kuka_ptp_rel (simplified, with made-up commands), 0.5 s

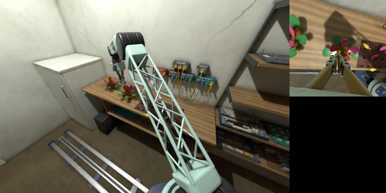R joints -7 56 52 -5 80 57, 1001 88 160, -13 -11 -99, -74 -65 17, 2. Torso joints 18. Base. Head -20 37. Camera 62 181 682, 75 -27 -60, -34 -94 0

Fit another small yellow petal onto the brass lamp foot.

PTP_REL {A1 0.03, A2 0.33, A3 0.28, A4 -0.01, A5 -0.61, A6 0.03}
GRIP(0.0)
